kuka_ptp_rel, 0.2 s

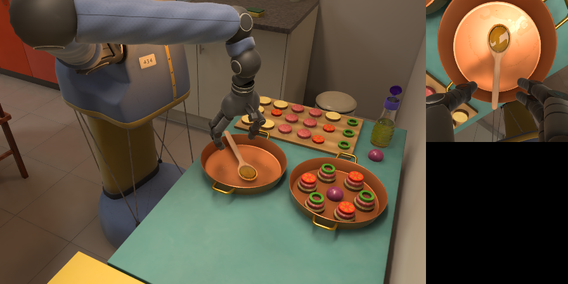R joints 126 37 -114 119 -71 32 -67, 618 -138 83, -14 9 -99, -53 -85 0, 80, tips 0 -52 177, 15 51 178, -15 51 178. Torso joints 447. Base. Camera 1137 -894 729, -51 63 -59, 78 63 0

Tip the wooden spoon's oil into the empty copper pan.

; hold
